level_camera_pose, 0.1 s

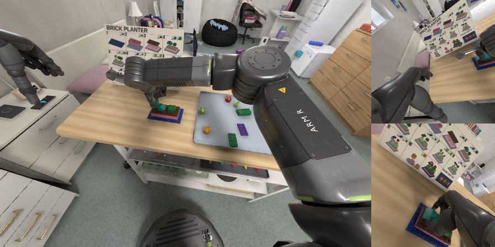R -125 380 436, 0 100 0, 17 0 99, 14, tips 15 27 124, 15 67 125, 6 45 63, -10 43 55, -22 42 50. L -335 185 270, 1 100 0, 20 0 -98, 96, tips 15 12 123, 21 -106 124, 4 -106 125, -13 -107 122, -28 -104 102. Base. Head -11 40. Camera 447, 3 77 64, 100 -4 0
R469595359500600500517500599014t500500500i500500500m500500500r500500500l500500500 L416546318501600500520500402096t500500500i500500500m500500500r500500500l500500500 B500500500 E500500

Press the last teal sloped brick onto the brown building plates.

R469597359500600500517500599000t504536485i507465484 E501500
